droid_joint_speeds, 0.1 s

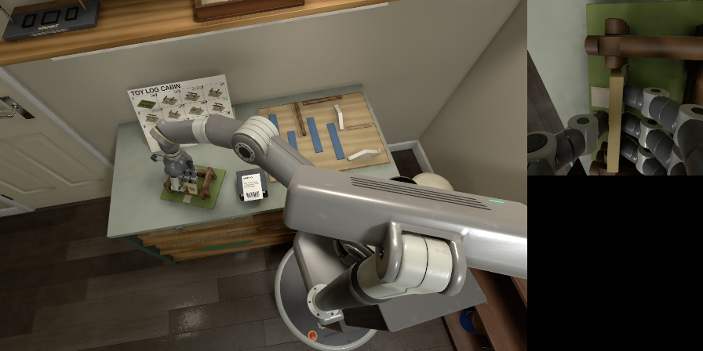R joints -36 61 15 60 -21 75 53, 519 524 89, -21 11 -97, 84 -49 -24, 7, tips 0 -16 175, 30 13 178, 0 14 178, -30 14 178. Torso joints 783. Base. Camera -70 266 1137, 45 -6 -89, -27 -96 -7

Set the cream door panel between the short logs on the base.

[-0.01, 0.02, 0.01, 0.00, -0.02, 0.00, -0.06, 1.00, 0.000, 0.000, 0.000, 0.000, 0.000, 0.000, 0.000, 0.000, 0.000, 0.000, 0.000, 0.000, 0.000, 0.000, 0.000, 0.00]
